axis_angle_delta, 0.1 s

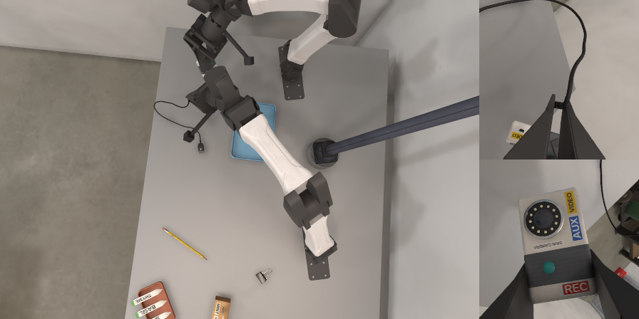R 340 -300 976, 55 25 -80, 41 75 52, 60. L 403 -188 1001, 47 -56 -68, 44 -52 73, 10. Camera 306 118 1845, -3 -13 -99, -99 11 2

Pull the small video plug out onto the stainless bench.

right position: -1.6 1.4 -0.4; rotation: 0.71 0.48 -0.51 7.9; gripper: 4.9
left position: -0.8 0.7 -2.3; rotation: -0.11 0.99 0.04 7.7; gripper: 0.0
